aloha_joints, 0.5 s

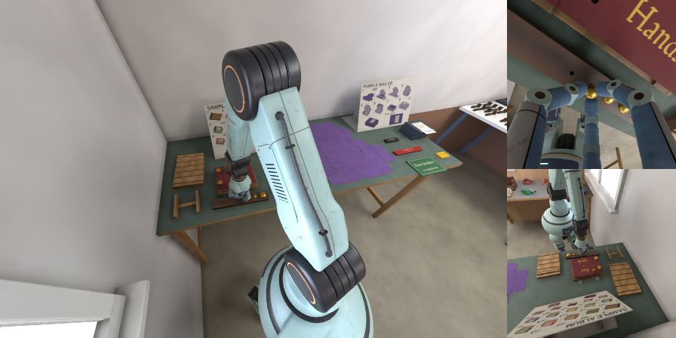R joints 13 30 125 3 19 100, 370 -90 44, 0 0 -100, -44 -90 0, 13, tips 0 -15 146, 12 7 146, -13 7 146. Torso joints 302. Base. Head -43 50. Camera 27 157 731, 47 -45 -76, -69 -73 0
[0.225, 0.526, 2.189, 0.060, 0.330, 1.741, 0.09, 0.000, -0.015, 0.146, 0.012, 0.007, 0.146, -0.013, 0.007, 0.146, 0.302, 0.000, 0.000, 0.000, -0.757, 0.865]

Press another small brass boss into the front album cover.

[0.200, 0.525, 1.943, 0.040, 0.584, 1.347, 0.00, 0.000, -0.011, 0.144, 0.007, 0.004, 0.144, -0.007, 0.005, 0.144, 0.302, 0.000, 0.000, 0.000, -0.755, 0.865]
